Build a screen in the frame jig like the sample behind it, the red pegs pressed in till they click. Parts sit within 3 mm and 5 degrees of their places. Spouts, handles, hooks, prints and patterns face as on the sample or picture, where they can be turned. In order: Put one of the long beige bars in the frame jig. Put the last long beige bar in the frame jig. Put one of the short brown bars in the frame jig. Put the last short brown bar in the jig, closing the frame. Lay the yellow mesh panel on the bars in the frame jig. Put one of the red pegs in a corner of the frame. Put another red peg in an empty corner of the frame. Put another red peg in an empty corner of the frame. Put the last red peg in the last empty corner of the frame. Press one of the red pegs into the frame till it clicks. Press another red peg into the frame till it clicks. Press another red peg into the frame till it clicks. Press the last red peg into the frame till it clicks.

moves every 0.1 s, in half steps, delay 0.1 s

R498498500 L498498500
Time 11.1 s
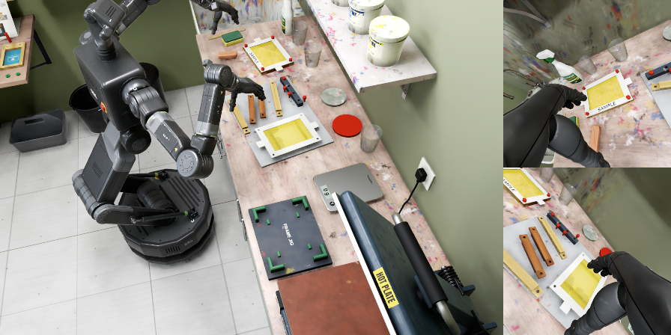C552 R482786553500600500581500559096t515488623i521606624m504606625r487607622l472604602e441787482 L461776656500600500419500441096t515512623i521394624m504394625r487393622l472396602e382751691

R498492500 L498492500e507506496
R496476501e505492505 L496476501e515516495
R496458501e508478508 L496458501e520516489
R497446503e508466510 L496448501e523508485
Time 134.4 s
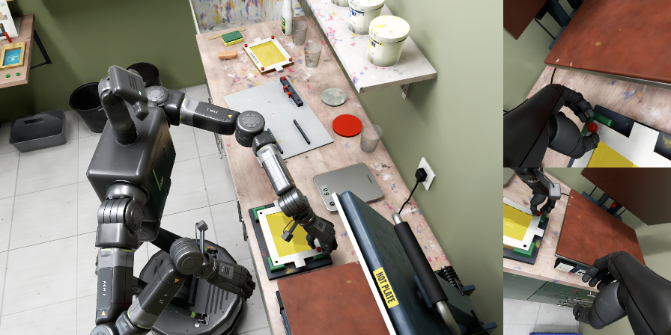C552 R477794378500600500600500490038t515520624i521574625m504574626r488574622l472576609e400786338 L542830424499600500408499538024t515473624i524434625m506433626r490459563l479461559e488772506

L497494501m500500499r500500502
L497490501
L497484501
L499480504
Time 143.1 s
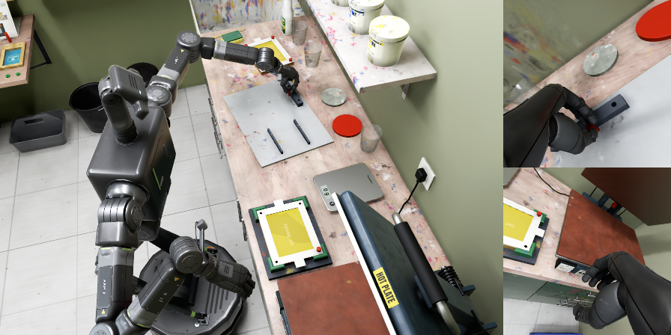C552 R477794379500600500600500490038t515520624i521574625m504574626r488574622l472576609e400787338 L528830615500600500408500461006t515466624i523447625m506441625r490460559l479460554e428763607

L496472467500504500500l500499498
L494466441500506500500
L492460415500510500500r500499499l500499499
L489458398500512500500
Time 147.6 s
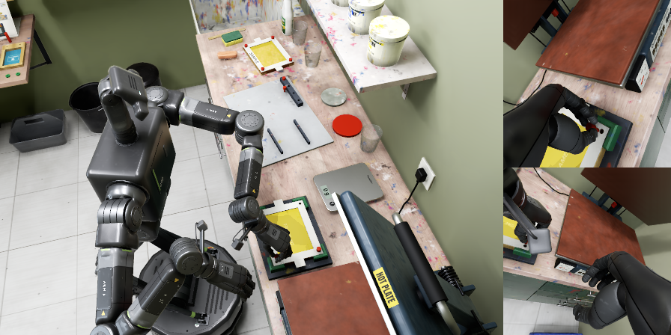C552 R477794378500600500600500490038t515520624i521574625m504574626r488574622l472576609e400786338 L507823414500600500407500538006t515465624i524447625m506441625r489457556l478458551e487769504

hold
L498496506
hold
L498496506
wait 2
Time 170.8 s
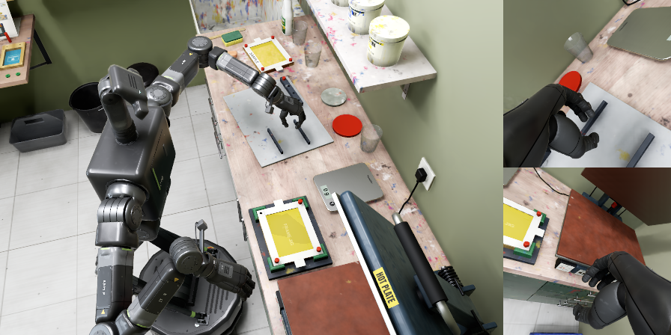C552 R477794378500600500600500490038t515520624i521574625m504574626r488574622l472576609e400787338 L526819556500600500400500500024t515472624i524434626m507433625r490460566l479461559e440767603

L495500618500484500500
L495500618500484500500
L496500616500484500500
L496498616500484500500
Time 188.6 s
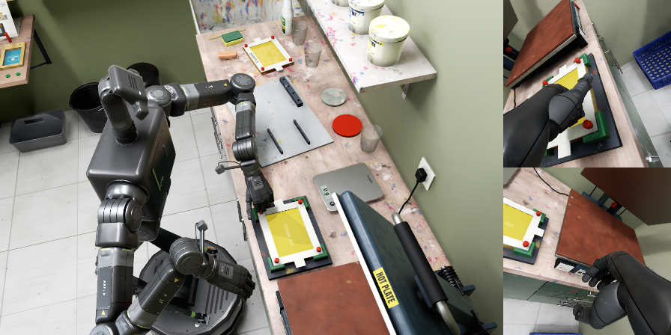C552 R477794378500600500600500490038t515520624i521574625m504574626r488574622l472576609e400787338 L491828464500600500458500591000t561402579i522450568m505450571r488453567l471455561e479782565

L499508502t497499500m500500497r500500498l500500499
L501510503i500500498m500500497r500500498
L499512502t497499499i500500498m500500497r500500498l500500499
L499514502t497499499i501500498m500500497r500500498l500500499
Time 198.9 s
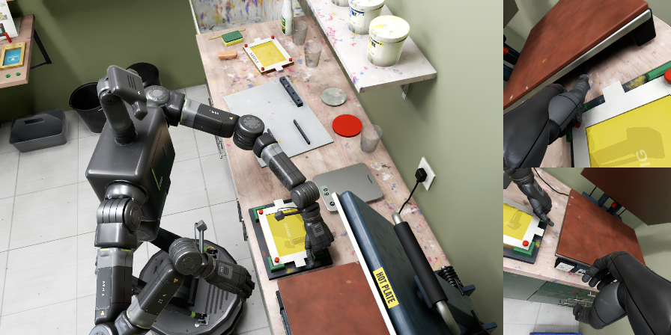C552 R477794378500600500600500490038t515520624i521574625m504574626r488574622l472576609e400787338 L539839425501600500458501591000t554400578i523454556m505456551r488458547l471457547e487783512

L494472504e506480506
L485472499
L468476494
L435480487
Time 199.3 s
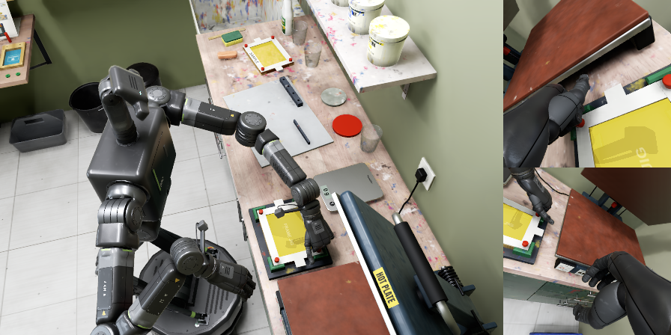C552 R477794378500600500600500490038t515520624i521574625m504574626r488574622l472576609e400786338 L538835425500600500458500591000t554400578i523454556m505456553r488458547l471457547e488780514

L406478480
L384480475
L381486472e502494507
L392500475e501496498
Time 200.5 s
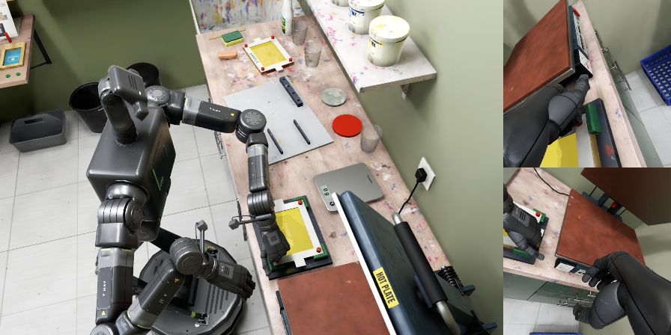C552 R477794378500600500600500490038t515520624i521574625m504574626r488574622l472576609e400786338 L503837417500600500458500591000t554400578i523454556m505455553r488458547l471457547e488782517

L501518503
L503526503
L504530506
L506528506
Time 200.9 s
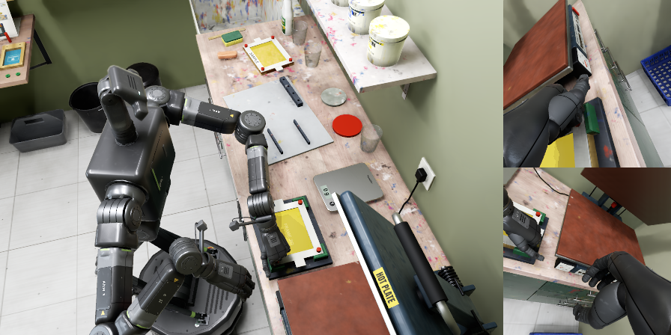C552 R477794378500600500600500490038t515520624i521574625m504574626r488574622l472576609e400786338 L503839416500600500458501591000t554400578i523454556m505456552r488458547l471457547e487784517

L506534508
L506538508
L505540510
hold
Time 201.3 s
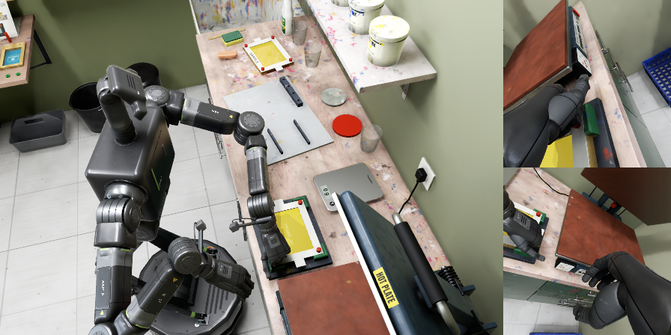C552 R476794378500600500600500490038t515520624i521574625m504574626r488574622l472576609e400787338 L504839415502600498459502591000t554400578i523454556m505456550r488458547l471457547e487784517

hold
L503528511t501500500i500500501m500500501r500500501l500500501
L498518512t505502501i500498512m500501518r501501517l500501512
L496504511t507503502i499492528m500490539r500492534l500495526
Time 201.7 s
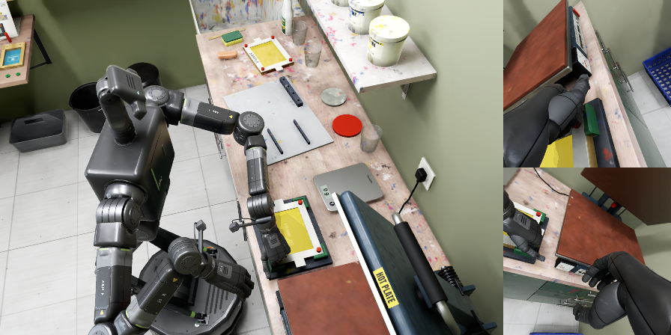C552 R476794378500600500600500490038t515520624i521574625m504574626r488574622l472576609e400787338 L504839415502600499459502591000t555400578i523454557m505457549r488459548l471457548e487785517

L495494509t508503502i499488529m500480545r500484536l499490528
L499488504t506503501m498472535r500486525l499491517
L499480502i499493508m499477521r500491511
L502474501i500495504m500483513r500495505l500497502e505478497
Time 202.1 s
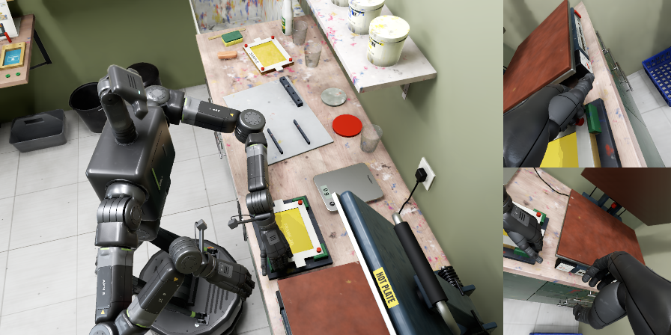C552 R477794378500600500600500490038t515520624i521574625m504574626r488574622l472576609e400787338 L503836417501600499458501591000t563404580i522443588m505441593r488446588l471450577e487783518

L500454500m500496503e508466501
L496434507m500504498
L491422514m500507497
L482418523m500505497
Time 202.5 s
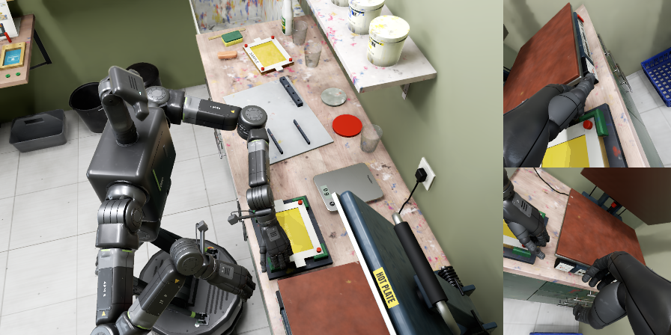C552 R477794378500600500600500490038t515520624i521574625m504574626r488574622l472576609e400786338 L503829416500600500458500591000t564405580i522439591m505433599r488442591l471447578e489778518

L470424532
L458440545
L452456556
L448470561
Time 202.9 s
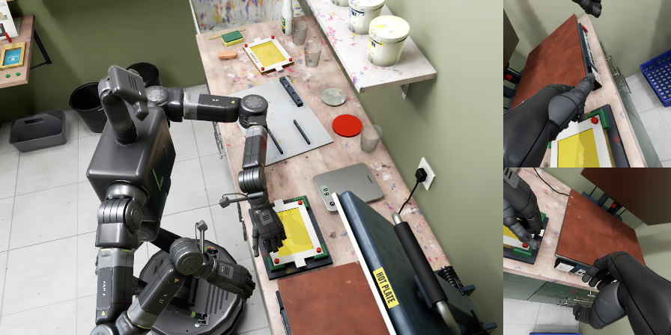C552 R477794378500600500600500490038t515520624i521574625m504574626r488574622l472576609e400786338 L497813424500600500458500591000t564405580i522439591m505438596r488442591l471447578e491771524

L447480560
L454486550
L467490537e499490529
L483494520
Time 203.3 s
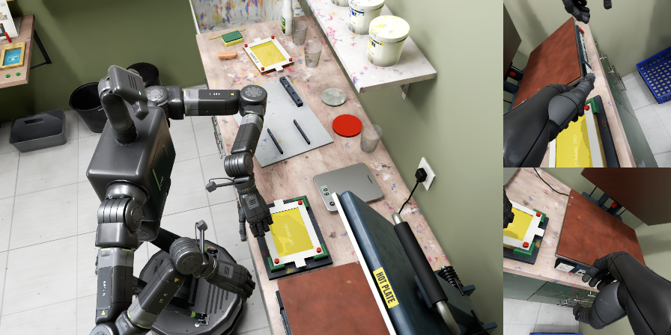C552 R477794378500600500600500490038t515520624i521574625m504574626r488574622l472576609e400787338 L487809434500600500458500591000t564405580i522439591m505438596r488442591l471447578e490769534

hold
hold
hold
hold
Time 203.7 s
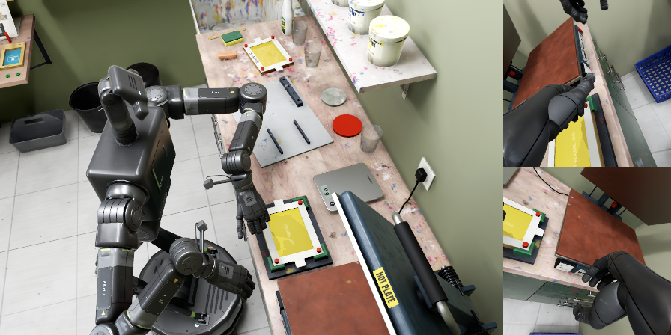C552 R477794378500600500600500490038t515520624i521574625m504574626r488574622l472576609e400787338 L486809436500600500458500591000t564405580i522439591m505438596r488442591l471447578e490768536

hold
hold
hold
hold
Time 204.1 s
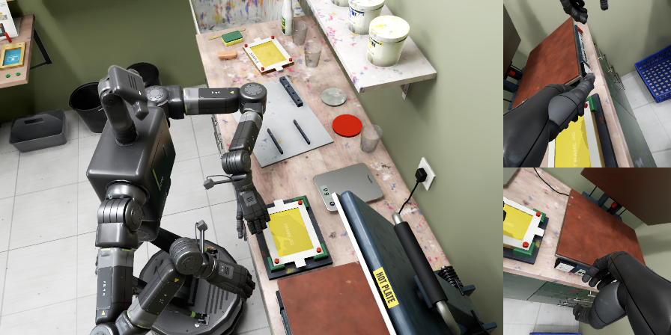C552 R477794378500600500600500490038t515520624i521574625m504574626r488574622l472576609e400787338 L486809436500600500458500591000t564405580i522439591m505438596r488442591l471447578e490768536

hold
hold
hold
hold
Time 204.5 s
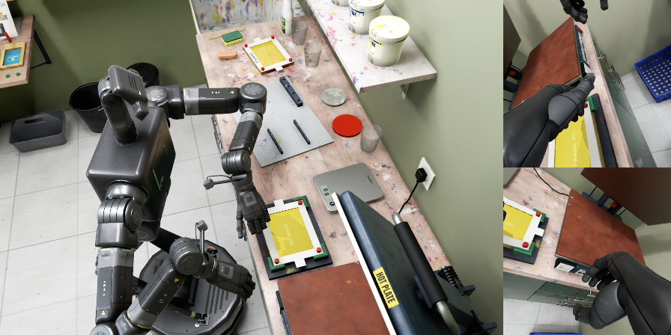C552 R477794378500600500600500490038t515520624i521574625m504574626r488574622l472576609e400787338 L486809436500600500458500591000t564405580i522439591m505438596r488442591l471447578e490768536

done
